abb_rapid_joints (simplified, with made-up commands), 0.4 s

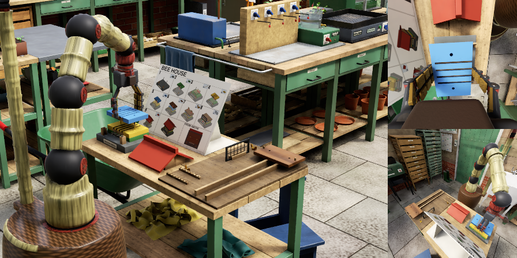R joints -37 15 18 83 0 65 125, 516 365 128, -1 0 -100, -100 -3 1, 99. Torso joints 56. Base. Camera -760 -1544 952, 60 71 -37, 76 -65 -1
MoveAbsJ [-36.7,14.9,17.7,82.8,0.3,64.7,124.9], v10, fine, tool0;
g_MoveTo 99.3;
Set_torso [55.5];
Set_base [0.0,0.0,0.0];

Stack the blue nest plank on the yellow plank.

MoveAbsJ [-36.7,15.1,18.3,83.3,0.2,63.6,124.9], v30, fine, tool0;
g_MoveTo 89.5;
